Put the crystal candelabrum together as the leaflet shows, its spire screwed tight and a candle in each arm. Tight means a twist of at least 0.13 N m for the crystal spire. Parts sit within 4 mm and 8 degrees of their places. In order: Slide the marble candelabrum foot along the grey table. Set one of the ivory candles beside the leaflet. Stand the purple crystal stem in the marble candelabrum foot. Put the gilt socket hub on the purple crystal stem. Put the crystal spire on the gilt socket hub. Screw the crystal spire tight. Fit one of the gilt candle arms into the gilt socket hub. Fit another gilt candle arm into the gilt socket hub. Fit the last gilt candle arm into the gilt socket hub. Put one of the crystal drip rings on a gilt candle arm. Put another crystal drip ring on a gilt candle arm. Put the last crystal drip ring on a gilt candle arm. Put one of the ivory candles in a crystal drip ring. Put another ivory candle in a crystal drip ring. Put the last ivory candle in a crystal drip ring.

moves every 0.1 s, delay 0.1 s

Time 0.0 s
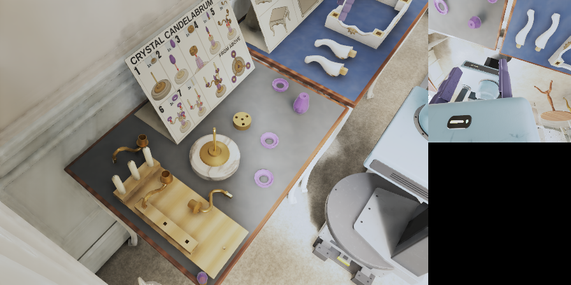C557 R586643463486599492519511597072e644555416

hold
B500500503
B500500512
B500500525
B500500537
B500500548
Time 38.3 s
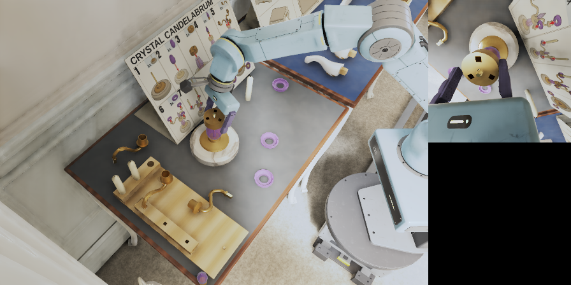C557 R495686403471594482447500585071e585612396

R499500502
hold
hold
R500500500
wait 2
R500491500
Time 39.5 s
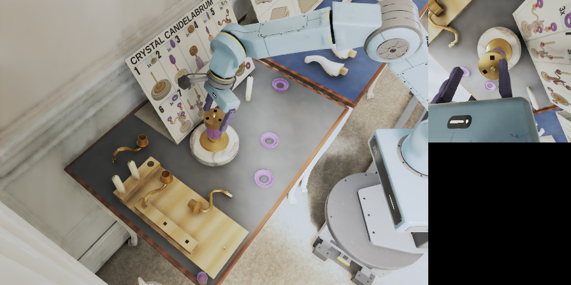C557 R494678397469593482449500586066e587610393

R499509444499503503500
R499509443499502503500e503499474
R500508443499502502500
R499508444499503502500
R499509444499503502500
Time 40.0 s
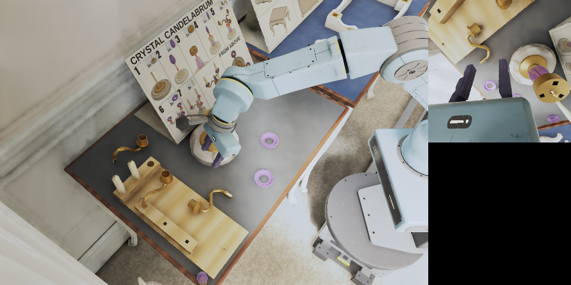C557 R493683363464591482454500589044e588609374

R499509444498503503500
R499508443498503503500
R499509443499503503500
R499509444499503503500
R499508445499502502500
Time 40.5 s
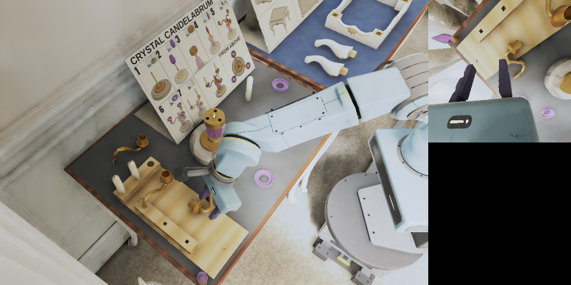C557 R491688332458589482459500591044e589616356

R499509445499502502500
R499510447499503503500
R499511455499503503500
R499512467499502502500
R500512480
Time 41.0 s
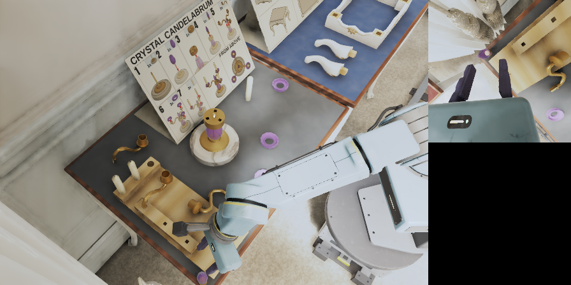C557 R490694306454587482464500593044e589627339

R500510489499500501500
R500507497
R500505499
hold
hold
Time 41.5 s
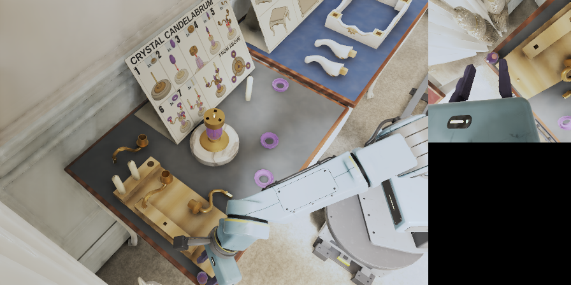C557 R490697303453586481464500593044e588629337

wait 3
R499509499
R498518497
R497523496e497516490
R497522496e498517488
R497522496
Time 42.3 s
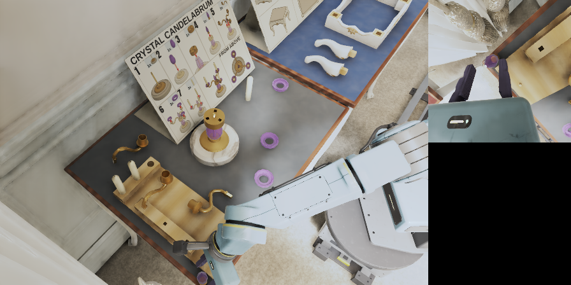C557 R490705302453587482464500593044e587635334

R497519498
R498514498
R499509498
R500504499
hold
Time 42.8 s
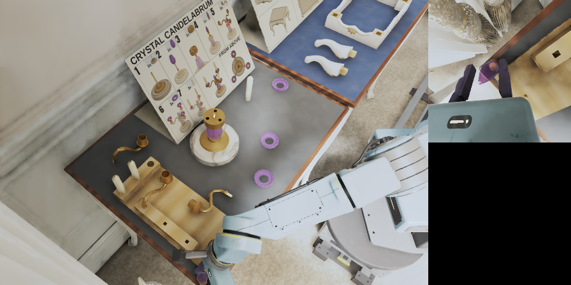C557 R488713301453586481463500593044e585639333

hold
R500500499500500500460
R500500500500500500460
R500500500500500500460
hold
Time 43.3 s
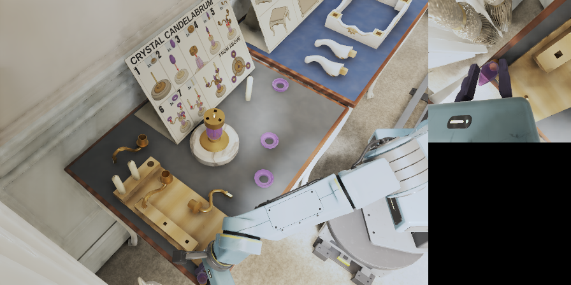C557 R489713300453586481463500593025e585639333

hold
hold
hold
hold
R500491501
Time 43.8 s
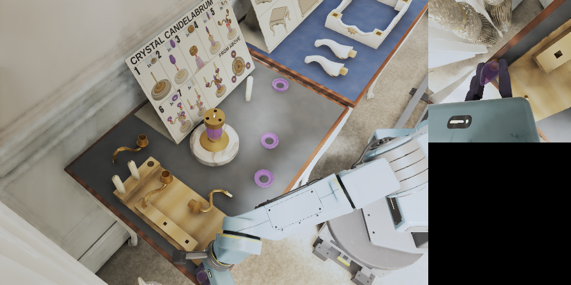C557 R488713300453586481464500593023e585640333

R500481503
R501475516500502500500
R502474531501504500500
R503475544500505500500
R504478551500505500500
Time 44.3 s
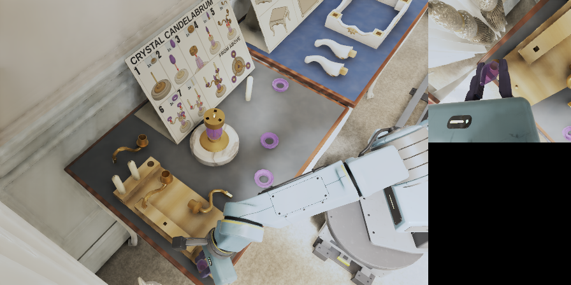C557 R489702310452586484467500594023e589628338

R504480554500505499500
R503480553500506499500
R503480553500506500500
R504480554500506500500
R504480553500505500500
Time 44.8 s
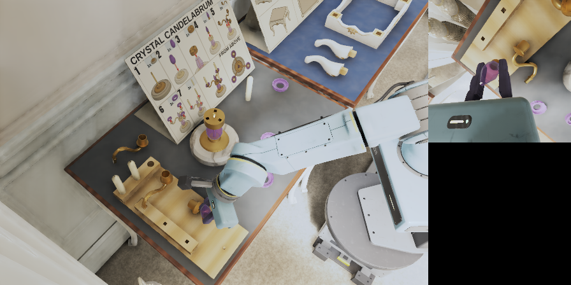C557 R491692336451586488476500597023e591616349

R503480553500505500500e505481528
R503480553500506499500e505484527
R504479554500506499500e506485525
R504480553501506500500e506487524
R503480553500506500500e505488524
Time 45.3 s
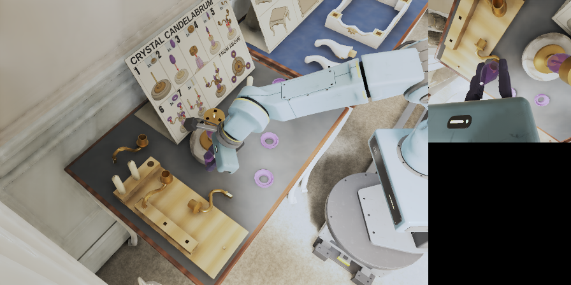C557 R494680369450587494487500599023e596604366

R503481552500506500500e504490522
R504481550500506500500
R503484543500505500500
R502489535501504500500
R501494524
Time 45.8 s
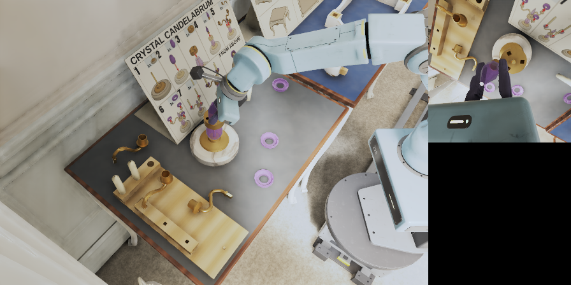C557 R497671393450587498497500600023e598601375

R501497513
R501501506
R500502502
hold
hold
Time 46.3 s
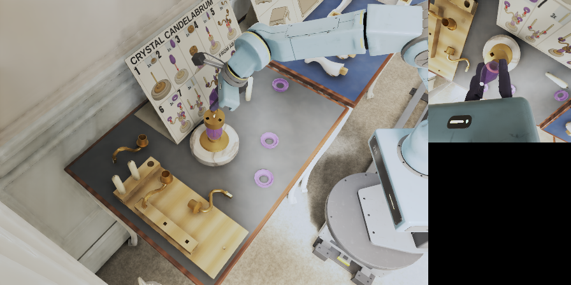C557 R497670400450587500499499600023e597600378

hold
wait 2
R501505499499500500500
R501509498
R501509499
R500507500
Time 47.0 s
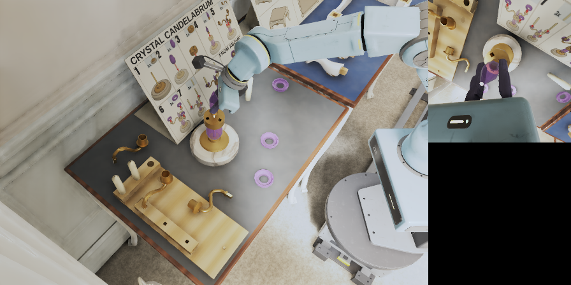C557 R497673400450587499499500600023e597601379

R500507500
R500507500
hold
R500502500
R500501500499500500500
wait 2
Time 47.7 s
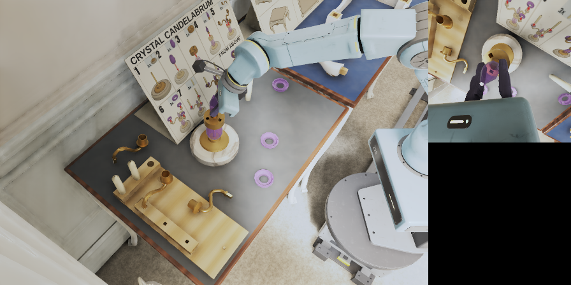C557 R497675400450587499499500600023e596601379

R500501499499500500510
hold
hold
R500501499
R499501500500494499500
R498500501501484496500
